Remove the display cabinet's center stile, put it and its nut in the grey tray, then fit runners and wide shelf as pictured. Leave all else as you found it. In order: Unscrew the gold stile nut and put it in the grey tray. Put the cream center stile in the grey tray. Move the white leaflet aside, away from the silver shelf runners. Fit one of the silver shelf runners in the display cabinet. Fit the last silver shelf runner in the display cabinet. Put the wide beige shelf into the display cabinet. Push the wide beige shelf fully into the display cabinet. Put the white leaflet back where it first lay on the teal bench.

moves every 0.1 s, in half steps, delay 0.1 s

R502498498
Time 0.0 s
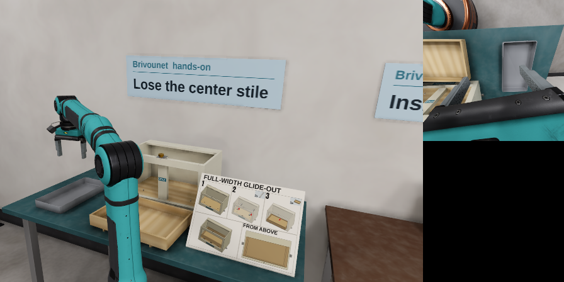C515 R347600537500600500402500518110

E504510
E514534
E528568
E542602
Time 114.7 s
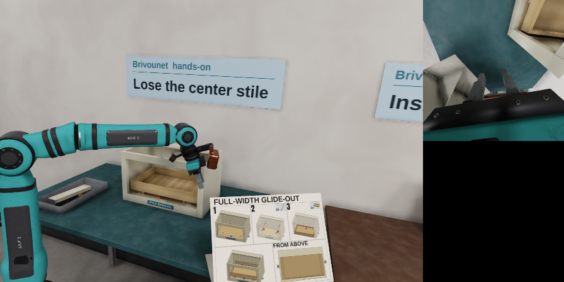C515 R498613504532594509499491600036

R611440424458488489500
R613438424456488488500
R612438426457490490500
R612438426457490489500
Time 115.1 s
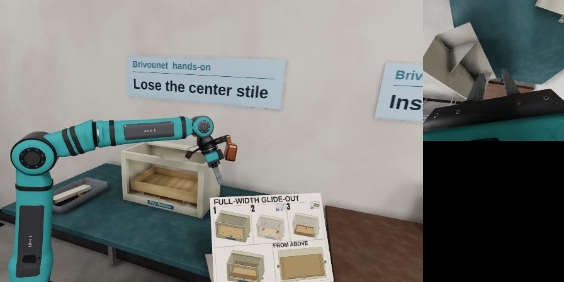C515 R517603492538592489492515599036

R611440427459490488500
R603448432461490488500
R596458436465492490500
R586480440471492490500
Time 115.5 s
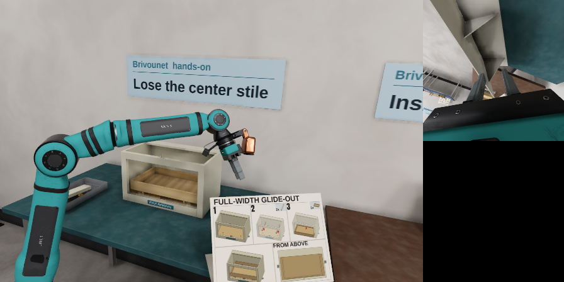C515 R535594480544585472488537592036

R581502442477494493500
R570528448484496496500
R560542455490498497500
R537538469
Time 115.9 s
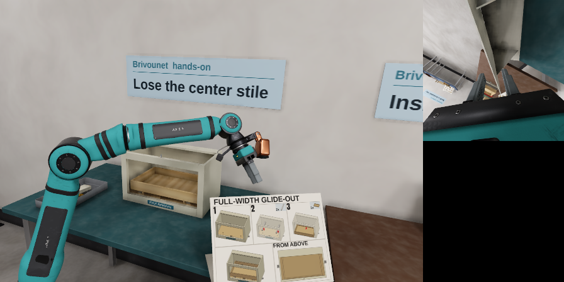C515 R548596471548580463486548586036

R519520485
hold
R498496498
hold
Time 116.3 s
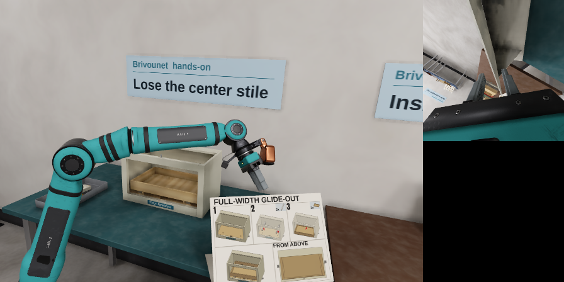C515 R552600469548579462486550586036

hold
R507512491
R517526484498500498500
R524538477
R526542476
R526542476
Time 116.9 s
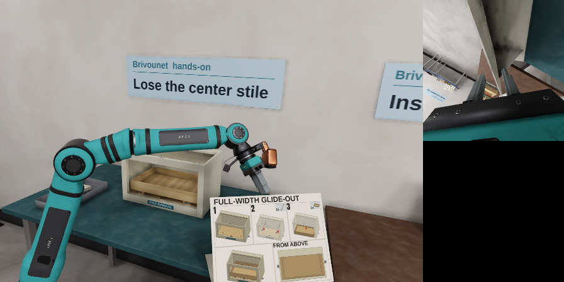C515 R555603467549578462487550585036

R524540477
R517528484
hold
hold
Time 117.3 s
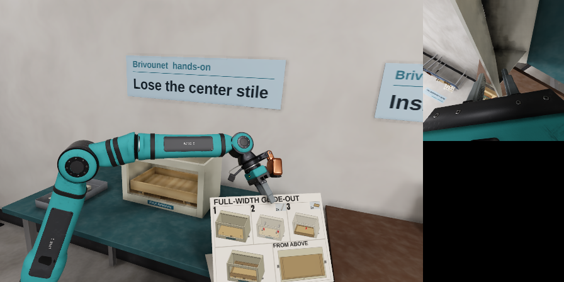C515 R559610463549578461487550585036

R496496497500498500464
hold
hold
hold
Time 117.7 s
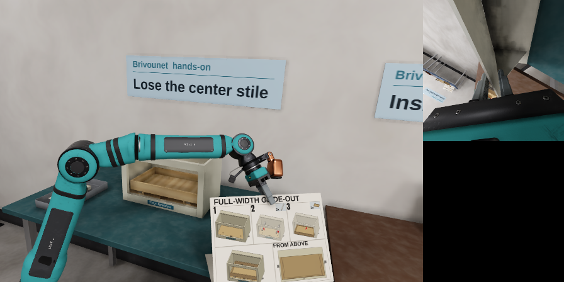C515 R559611463549578462486550585011

hold
hold
R498472502500502500500
R495448507500506500500
R489436520500512500500
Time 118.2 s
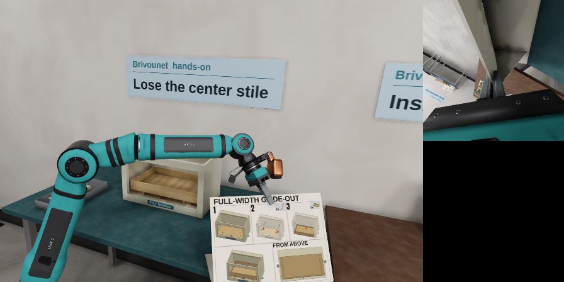C515 R559610463549579462486550586003

R480444535498518498500
R477466549498524498500
R474482556498528498500
R472492558498532498500
